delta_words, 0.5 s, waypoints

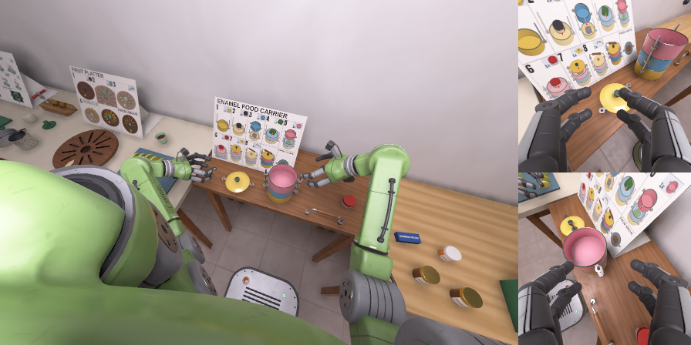R 198 558 373, -43 80 42, 70 0 71, 81, tips 18 -52 147, 18 46 146, -18 44 146, -18 -44 146. L -206 632 440, 70 57 43, 52 0 -85, 39, tips 19 27 147, 18 -27 147, -18 -27 147, -18 27 147. Base. Camera 780, 0 84 55, 100 0 0

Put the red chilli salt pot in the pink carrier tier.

R right 105 down 51 near 20 tipnear 13 cw 16 tipright 10 close 18t501508500i500492500m500491500r500509500 L away 1 close 1i500500500m500500500r500500500 B500500500
